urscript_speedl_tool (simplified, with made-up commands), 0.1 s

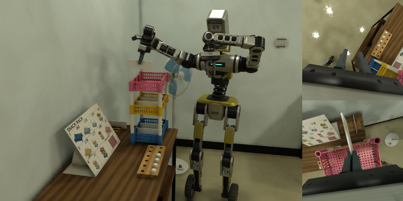R -74 360 1868, -28 96 6, 21 0 98, 3. L 342 384 1655, 5 92 -39, -99 1 -11, 30. Base. Camera 867, 0 32 95, 100 1 0

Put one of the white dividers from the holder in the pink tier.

right: speedl(in_tool([-0.224, 0.028, 0.013, 0.00, 0.00, 0.00]), a=5)
right: rq_move(255)
left: speedl(in_tool([0.000, 0.000, 0.000, 0.00, 0.00, 0.00]), a=5)
left: rq_move(186)
set_base([0.000, 0.000, 0.00])
